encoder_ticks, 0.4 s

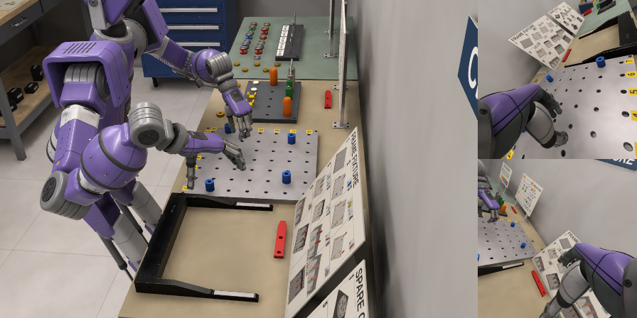R joints 19 59 36 114 90 -91 -20, 388 -383 243, 14 10 -98, 81 56 17, 96, tips 15 -12 123, 21 106 124, 4 106 125, -13 107 122. L joints 35 46 -34 136 45 -77 13, 359 101 61, 0 0 -100, -71 71 0, 36, tips 15 -21 124, 23 -72 125, 7 -73 126, -10 -41 66. Torso joints 495. Base. Camera 626 -1335 924, -15 82 -55, 99 15 -6
2268,2720,2453,3345,3073,1017,1818,96,15,-12,123,21,106,124,4,106,125,-13,107,122,2450,2570,1662,3592,2562,1176,2193,36,15,-21,124,23,-72,125,7,-73,126,-10,-41,66,495,0,0,2048

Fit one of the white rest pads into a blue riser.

2268,2721,2452,3345,3073,1017,1818,96,15,-12,123,21,106,124,4,106,125,-13,107,122,2339,2780,1808,3529,2767,1356,2049,36,15,-21,124,23,-72,125,7,-72,126,-10,-41,66,495,0,0,2048
